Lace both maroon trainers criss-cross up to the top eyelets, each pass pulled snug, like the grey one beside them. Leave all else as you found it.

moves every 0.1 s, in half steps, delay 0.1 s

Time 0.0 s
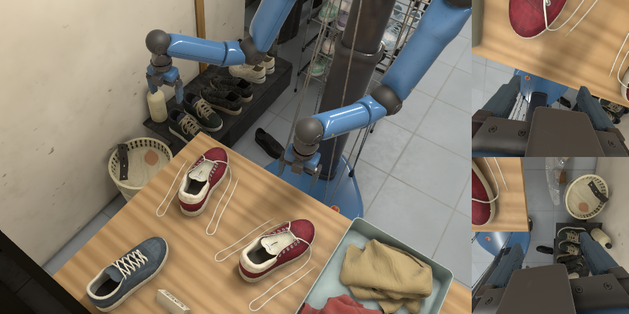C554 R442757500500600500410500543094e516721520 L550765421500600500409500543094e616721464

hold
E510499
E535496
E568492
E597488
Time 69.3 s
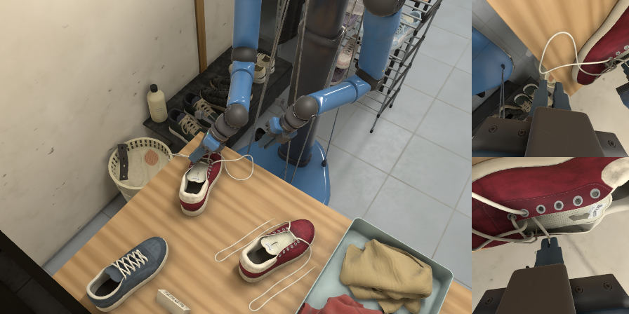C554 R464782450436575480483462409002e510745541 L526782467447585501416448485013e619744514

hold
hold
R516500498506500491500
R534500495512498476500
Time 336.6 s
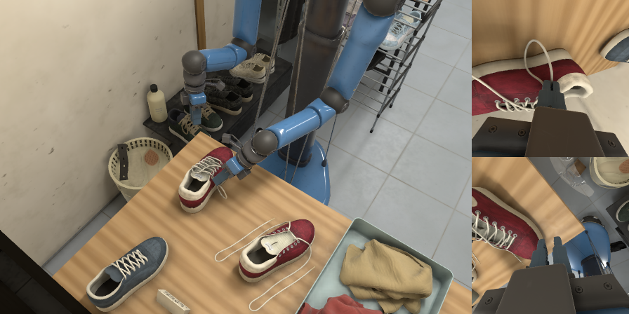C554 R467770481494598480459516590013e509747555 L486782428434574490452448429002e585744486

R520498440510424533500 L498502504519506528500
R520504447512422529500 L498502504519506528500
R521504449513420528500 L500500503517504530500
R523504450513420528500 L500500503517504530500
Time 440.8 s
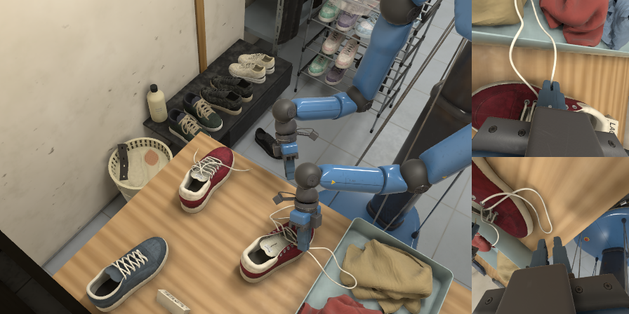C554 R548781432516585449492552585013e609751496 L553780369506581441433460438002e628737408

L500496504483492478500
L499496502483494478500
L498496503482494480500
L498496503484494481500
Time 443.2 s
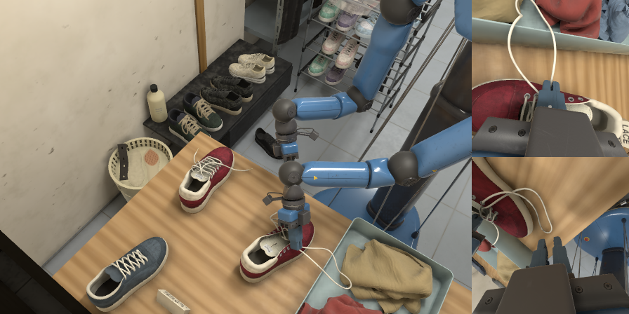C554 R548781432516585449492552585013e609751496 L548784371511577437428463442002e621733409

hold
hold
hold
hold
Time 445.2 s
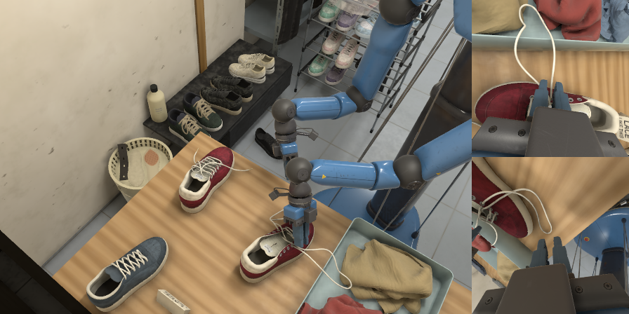C554 R548781432516585449492552585013e609751496 L553778372509583444423470443012e628737408

L571472494547552500500
R497494493506504501500 L576476494544562508500
R490484482519512504500 L575484496538568514500
R482470464532524510500 L574498501532572520500
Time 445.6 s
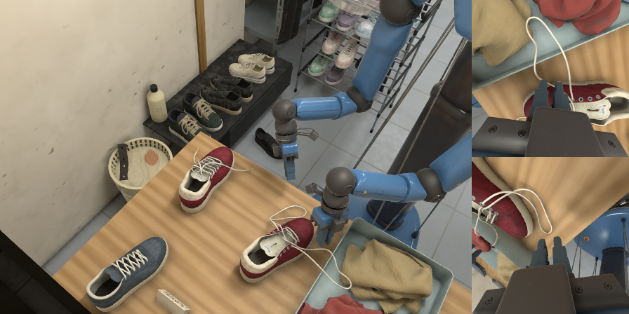C554 R548781431514587452494549587013e607751494 L570772371489597479405484475012e650747402

R473454444541536518500 L572512504529572525500
R472452427540526531500 L571528506529566529500
R483466417529488541500 L568542508527556533500
R492482420522452541500 L557542511522542532500
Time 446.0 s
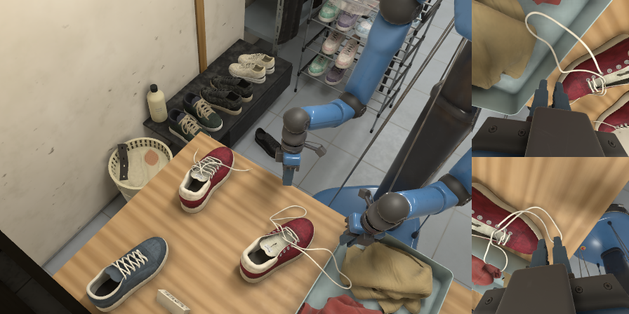C554 R542772418491597477503523597013e599749481 L586776372467593513408465519012e670751405

R501496437519430535500 L539530509515526525500
R505506449517422526500 L520516505507514516500
R505510454517422522500 L507506504503506507500
R506512455517422522500
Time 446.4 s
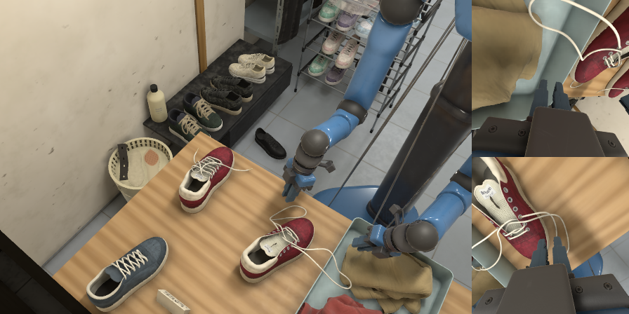C554 R543771404477596482450504586013e598747474 L593782373455585529420448530012e676752409

R507512453518420520500
R507512453518422520500
R509510454519422523500
R508510456519422523500
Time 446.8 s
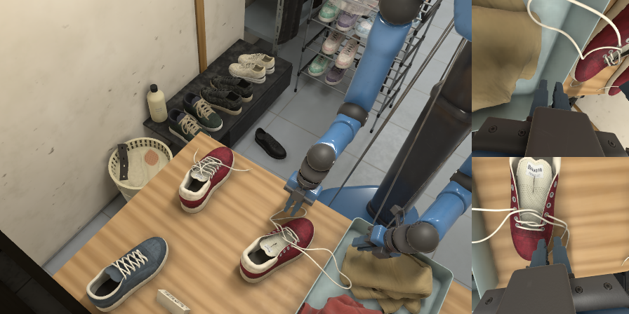C554 R544774395474595481414486549013e598746471 L593782373455585529420448530012e676752409

R508510456522422522500
R508510456523422523500
R509510454522422525500 L500500500
R507510457522428522500
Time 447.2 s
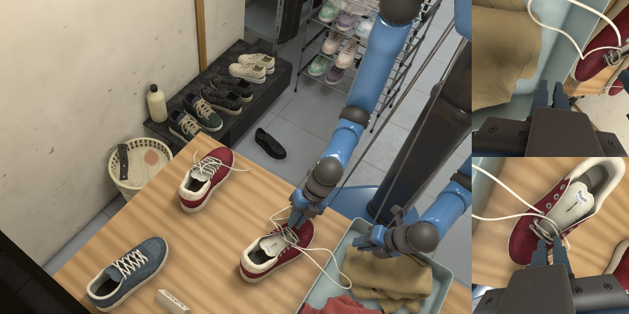C554 R546776385469593479406467489013e598744466 L593782373455585529420448530012e676752409

R507508462518436520500
R504506470514448515500
R504504481510466511500
R502502489506482506500
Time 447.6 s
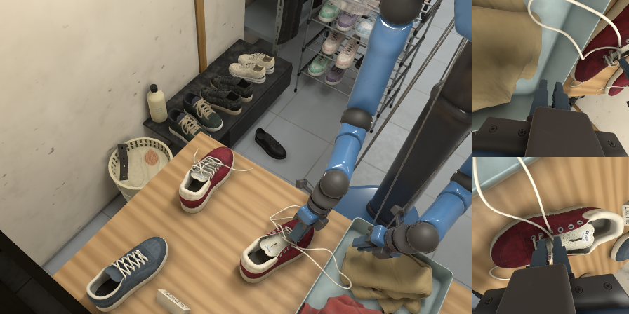C554 R547779376466591476431459440013e599742461 L593782373455585529420448530012e676752409

R502500497502492504500
hold
hold
hold
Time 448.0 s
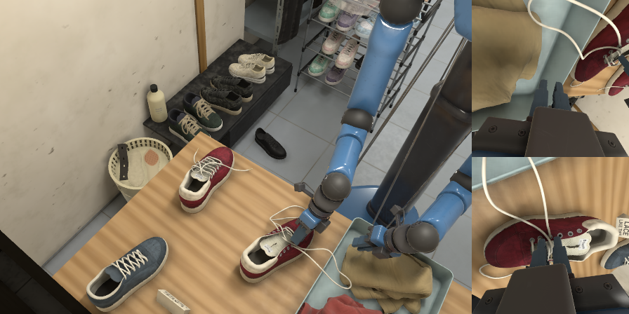C554 R548779375465591476436458435013e599742461 L593782373455585529420448530012e676752409

R483502501498500496497
R464506502496498495500
R452508499496498495500
R452510499496498495500
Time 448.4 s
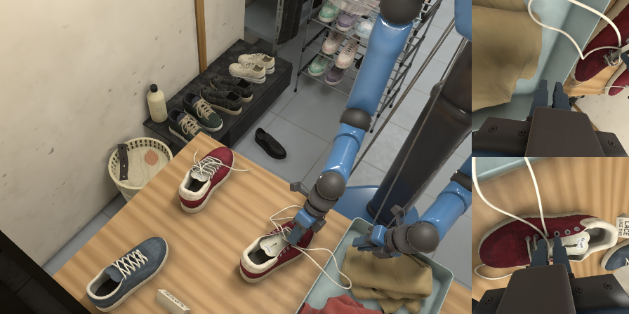C554 R544779375467591474436459435013e597742461 L593782373455585529420448530012e676752409

R465514495497498498500
R487520494
R505518503
R516514512
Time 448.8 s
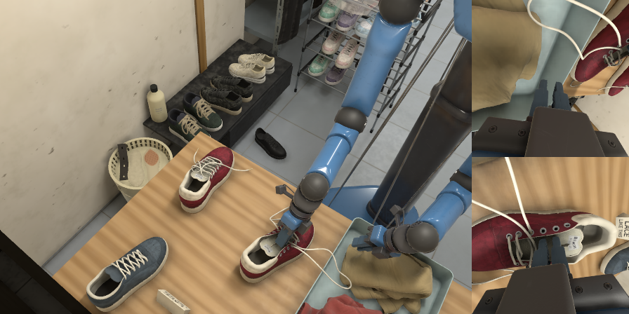C554 R537783374469591472436459435010e594741460 L593782373455585529420448530012e676752409

R520512517
R518512516502500501500
R511512509506504506500
R503508499510508511500
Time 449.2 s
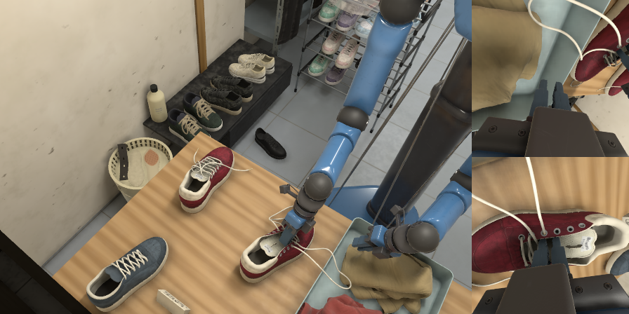C554 R540786377469591473436459435010e596742463 L593782373455585529420448530012e676752409

R498506496509506508500
R499504497
hold
hold
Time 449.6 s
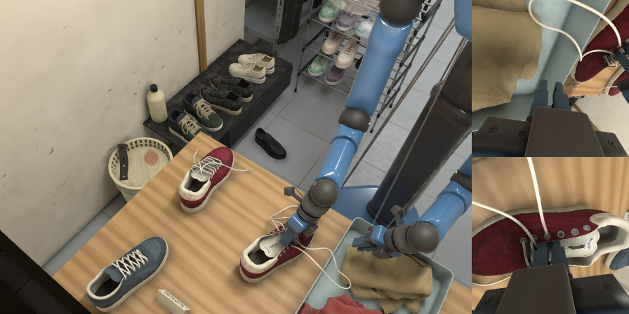C554 R540787377463591479436459436010e597742461 L593782373455585529420448530012e676752409

R500500500500500500491
hold
hold
hold
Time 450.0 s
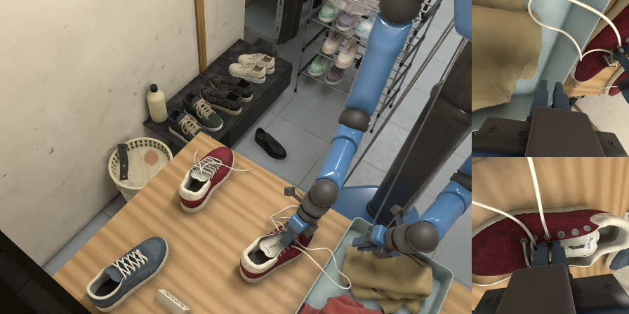C554 R540787377463591479436459436010e597742461 L593782373455585529420448530012e676752409

hold
hold
hold
hold
hold
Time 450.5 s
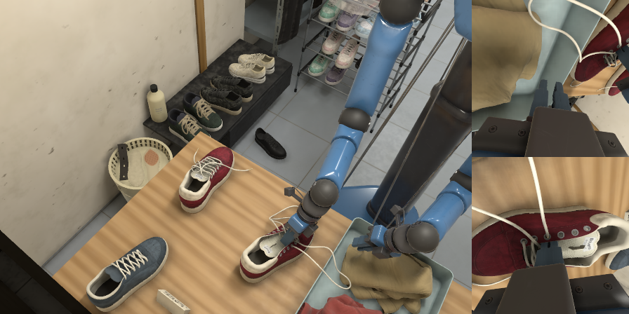C554 R540787377463591479436459436002e597742461 L593782373455585529420448530012e676752409

R499502502
R496504502
R493504503
R495504504501500503500
R496500502508504510500
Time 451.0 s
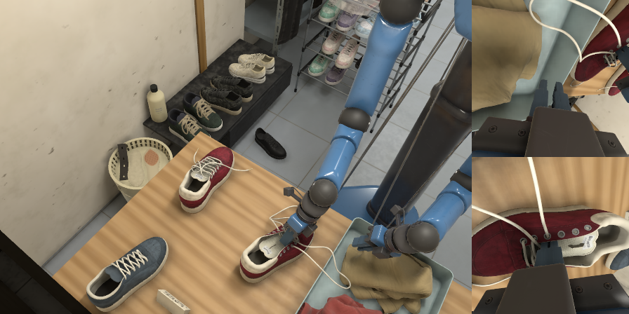C554 R540788377463591479436459436002e596742461 L593782373455585529420448530012e676752409

R498496503515510514500
R500492504519514519500
R500492504518512520500
R500492504519512519500
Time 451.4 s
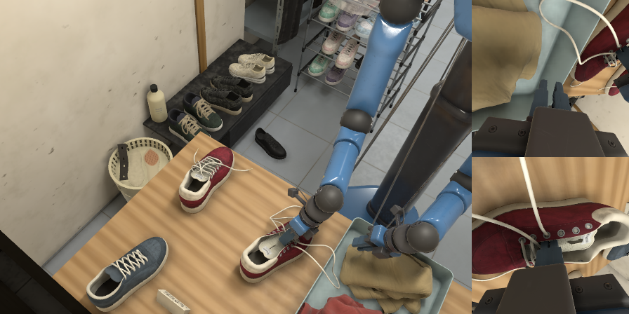C554 R539787378452587492436458436002e598740456 L593782373455585529420448530012e676752409

R499494506519512519500
R499494506519512519500
R498492508517512518500
R493486508513502513500
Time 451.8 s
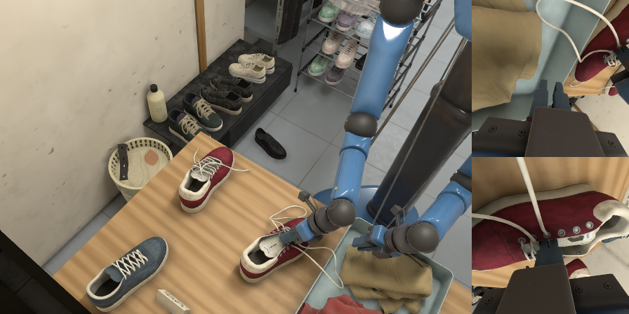C554 R539786380440579509436459435002e599736450 L593782373455585529420448530012e676752409

R488480509508492507500
R481478516
R477476523
R471482529
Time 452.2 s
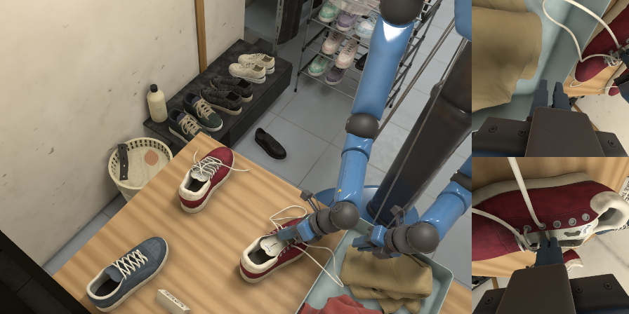C554 R536783382436576511439459432002e599737451 L593782373455585529420448530012e676752409

R469492532
R471498529
R479502520500500500511
R488502512
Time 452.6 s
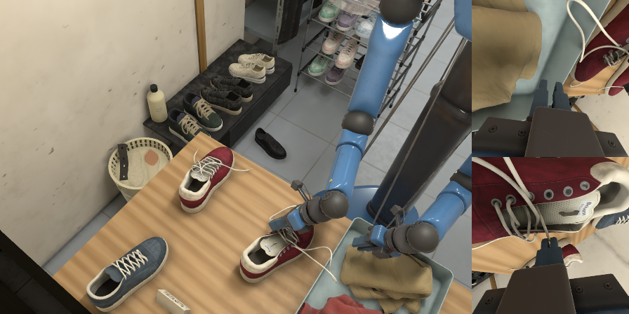C554 R530780388436576511439459432002e597739456 L593782373455585529420448530012e676752409

hold
hold
hold
hold
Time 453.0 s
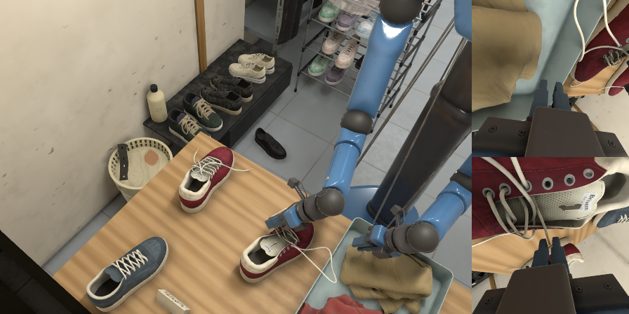C554 R528780390436576511439459432013e597739457 L593782373455585529420448530012e676752409

R503500499501500498500
R513500489505502489500
R524500480504502479500
R524504475496494479500
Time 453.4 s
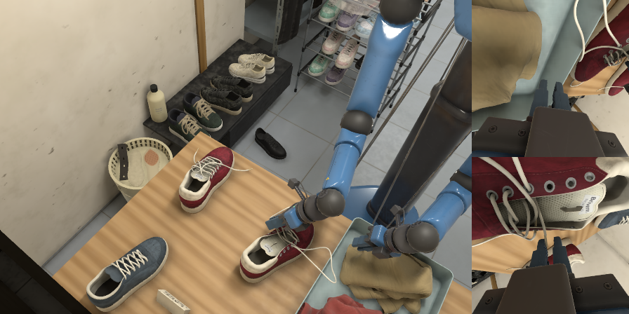C554 R530780388441579513436464432013e596737453 L593782373455585529420448530012e676752409

R520512475486486485500
R518514478479484488500
R515510483478484487500
R512506488478484487500
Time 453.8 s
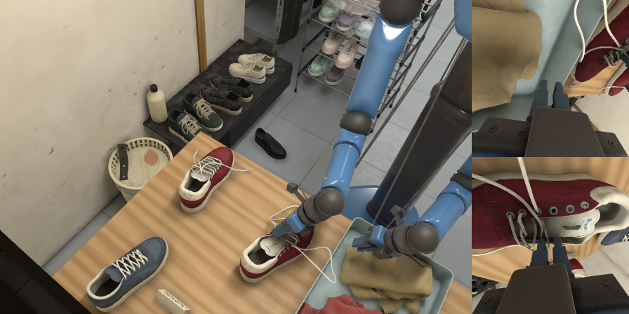C554 R535783383450587499439464430013e596739457 L593782373455585529420448530012e676752409

R510502492479486488500
R505500496488492493500
hold
hold
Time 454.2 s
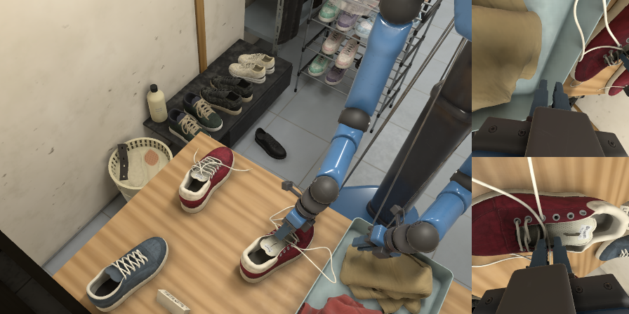C554 R536783381457589485442460429013e596742461 L593782373455585529420448530012e676752409

R501502503504510505500
R500502507508518507500
R499502506509522508500
R498502503509520508500
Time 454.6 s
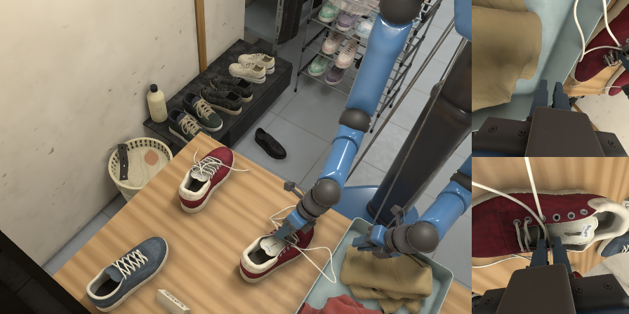C554 R536784382454588490438460432013e597741460 L593782373455585529420448530012e676752409

R499502502507512504500
hold
hold
R499500502500500500487
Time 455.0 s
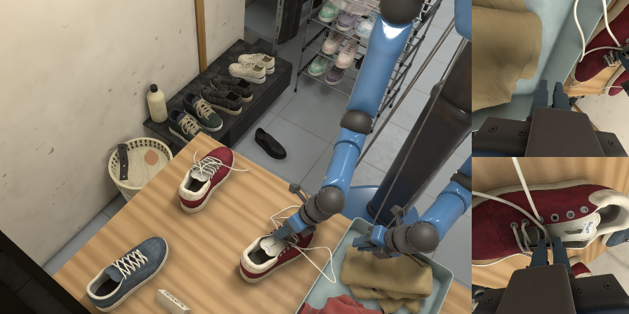C554 R536784382450587499433461436013e597739456 L593782373455585529420448530012e676752409

hold
R500500500
hold
hold
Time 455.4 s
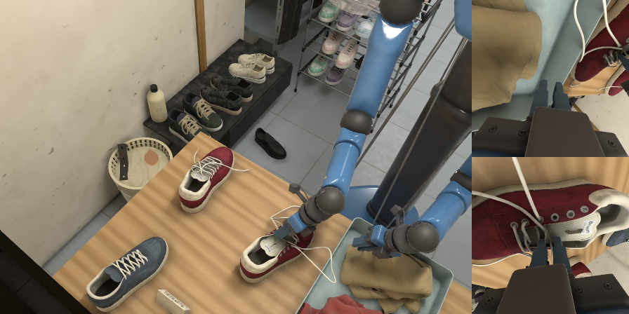C554 R536784382450587499433461437008e597739456 L593782373455585529420448530012e676752409

hold
R500498500
R501494503
R503488507
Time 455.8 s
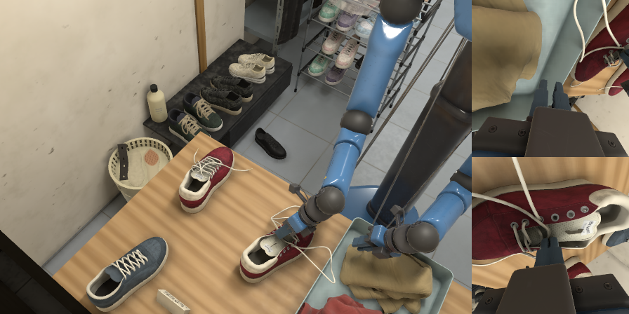C554 R536784382450587499433461437003e597739456 L593782373455585529420448530012e676752409

R498484515
R495482520
R495488516
R499496506
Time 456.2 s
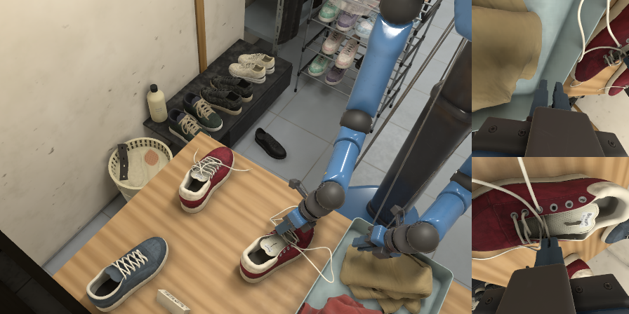C554 R535781385450587499433461436003e597740459 L593782373455585529420448530012e676752409

hold
hold
hold
R491480527504504505500
R477462556507508511500
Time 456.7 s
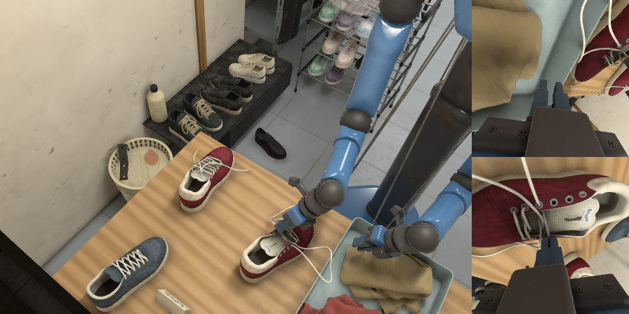C554 R535781386450587499433461436003e597740459 L593782373455585529420448530012e676752409

R468452579509510512500
R466450591510512511500
R463452599509514505500
R461458603504512500500
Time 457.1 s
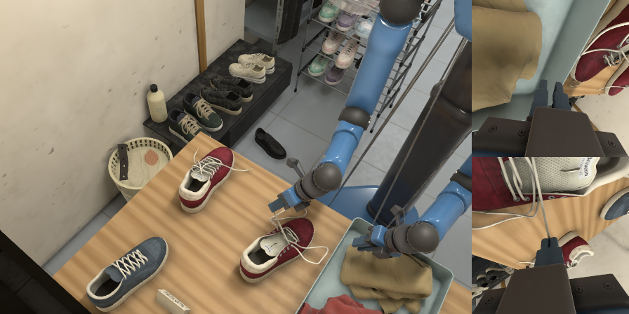C554 R529771401444582508432459439003e598744465 L593782373455585529420448530012e676752409

R461464603500510496500
R461468603497508493500
R460468604496508495500
R460470604496506495500
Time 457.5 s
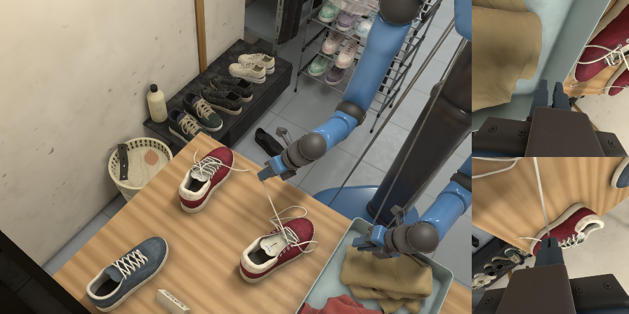C554 R521762424447584512427461444003e596747475 L593782373455585529420448530012e676752409

R461470603498506496500
R461468603497506498500
R461468603497504501500
R461470603497504501500 L498498499498498499500
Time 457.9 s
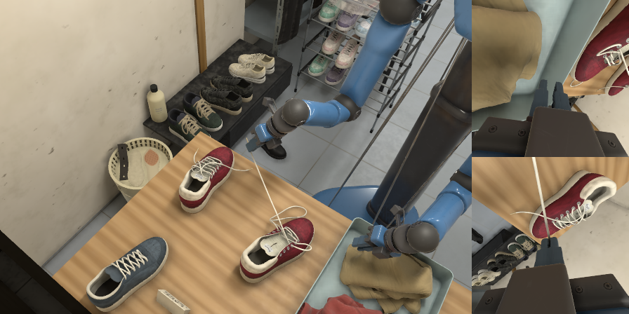C554 R511755450450586511423462449003e594748484 L593782373455585529420448530012e676752409

R464472598496502502500 L485488498495492490500
R468474588498502503500 L468476495488482477500
R474482571499502502500 L447460491478468468500
R478488552 L426450490466464468500
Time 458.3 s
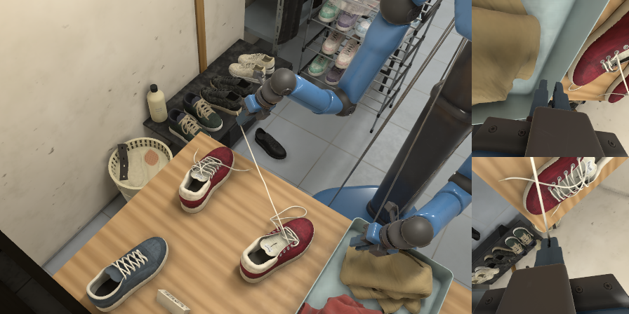C554 R504749470449585510423459451003e591748489 L589778372464591519412460525012e668751405

R481494540498502499500 L416456500456496480500
R486500531 L416474512453536488500
R494500517 L430492519459562491500
R503500507 L448502520467574492500
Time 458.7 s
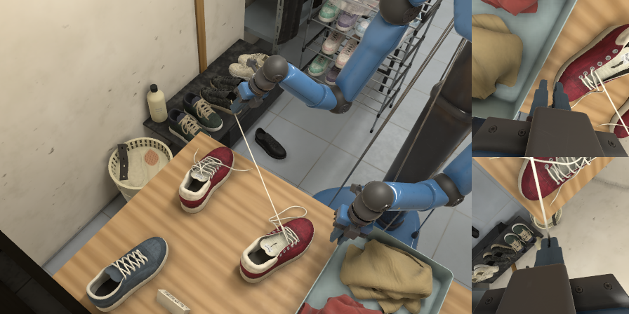C554 R500748479450586509422459452003e589748491 L570771373476596489410482541012e652748403

R517504506498504499500 L456508518472580492500
R534512509497508498500 L458510519473580491500
R553524516495514497500 L458512519474578489500
R570532524492520493500 L457512521474578489500
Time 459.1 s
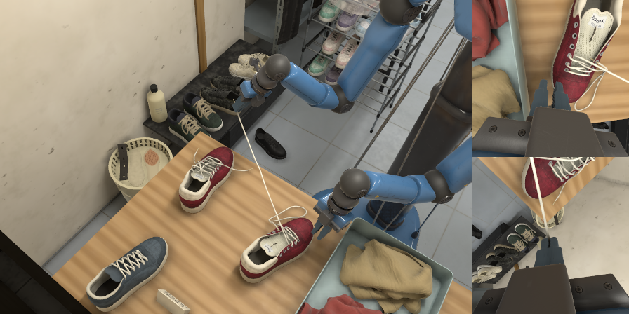C554 R503750480451586509420459455003e593749492 L562772377475595483443499582012e648747404

R584536527492522493500 L459510522472578488500
R588538528492524493500 L460510520472578488500
R580536525492522493500 L460508520472578488500
R566530522494518494500 L461510518471578487500
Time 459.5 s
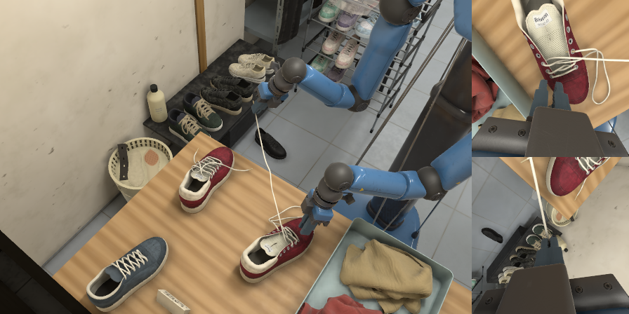C554 R521757486456589512413461471003e609752497 L552775381473594479500521598012e643745405

R547522515495514497500 L458510519470578484500
R529514510497510498500 L458510519470576484500
R513506506 L462510517473568486500
L470508515478558489500
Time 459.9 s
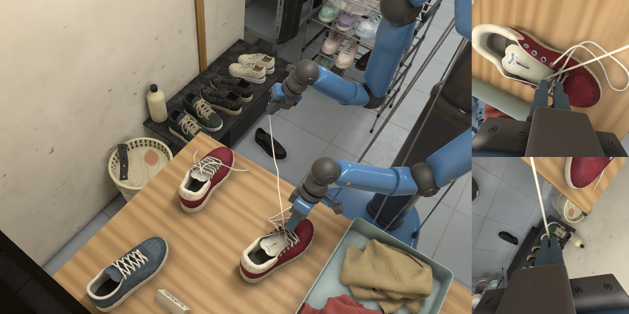C554 R532763489460591513409462483003e621751500 L542778386470592475561539569012e637742407

L479504511484540492500
L487502506489524495500
L493500503495512497500
hold
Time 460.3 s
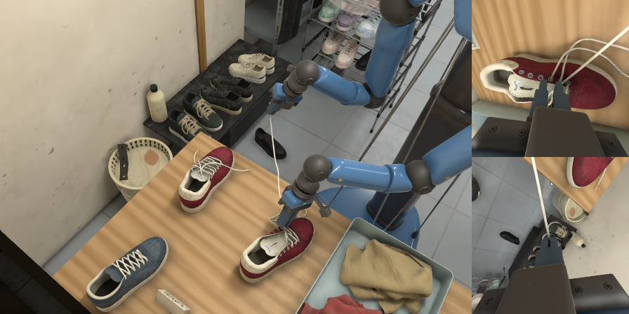C554 R532763489460591513409463483003e621751500 L538779388468591473578542546012e635741408

hold
hold
hold
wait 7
L498504485500500500497
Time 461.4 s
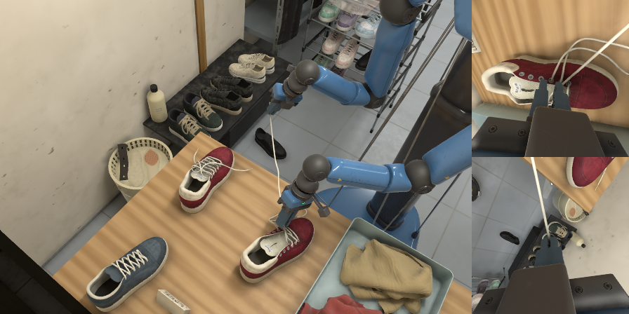C554 R532763489460591513409462483003e621751500 L538779388468591473579541545012e635741408

L494506468498498499500
L492508455497496498500
L489508453
L488514469497500501500
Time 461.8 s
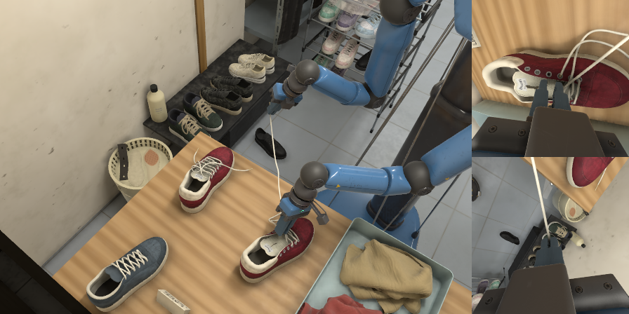C554 R532763489460591513409462483003e621751500 L536780381469591471579541546010e633740406

L493518489498500499500
R502500501 L504516505
L515512514
L519512514
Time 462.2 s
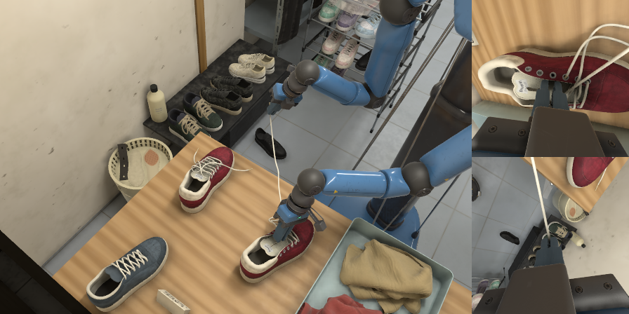C554 R532763489460591513409463483003e621751500 L536784379470591471579541545009e633740406

L519512511
L509512505
L499512502
L496510500
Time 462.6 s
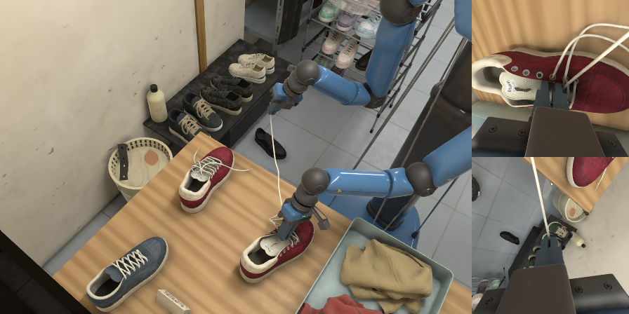C554 R533763489460591513409462483003e621751500 L538787381470591471579541545009e635741406

L497506501
hold
hold
L499502502500500500491
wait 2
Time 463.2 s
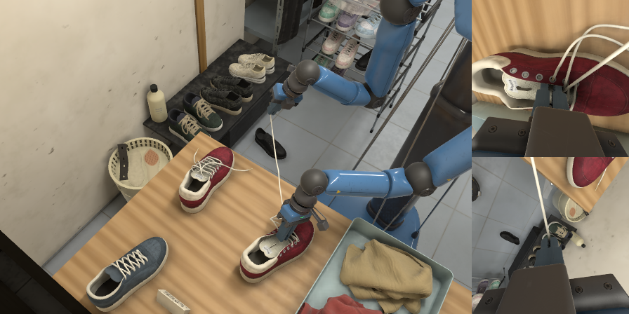C554 R533763489460591513409462483003e621751500 L538787381470590470579541545009e635741406

hold
hold
hold
hold
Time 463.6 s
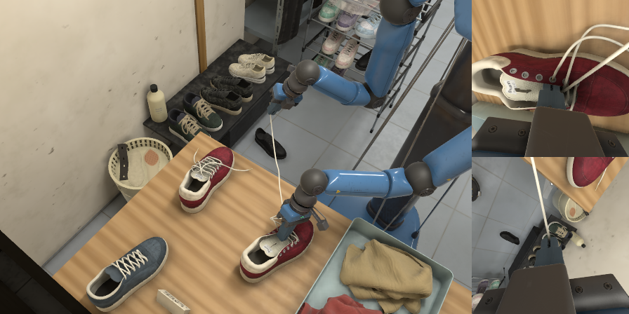C554 R532763489460591513409462483003e621751500 L538787381469590470579541545002e635741406

L502502497
L501502494
L502504492
L503504490498498499500
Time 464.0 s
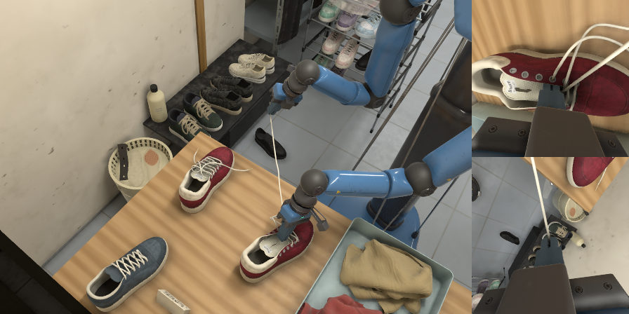C554 R532763489460591513409462483003e621751501 L538788381469591471579541545002e635741406

L504500493490494494500
L503496495481490489500
L504494498477488488500
L503492499475488487500
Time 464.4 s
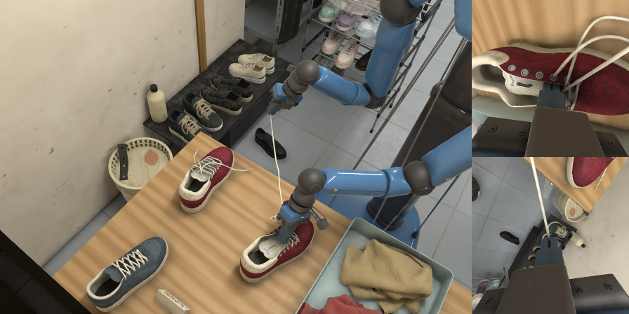C554 R533763489460591513409462483003e621751500 L539788379476589461579541546002e632740408

L505492499476488485500
L505492499478488487500
L507494497478488487500
L506492494478488487500
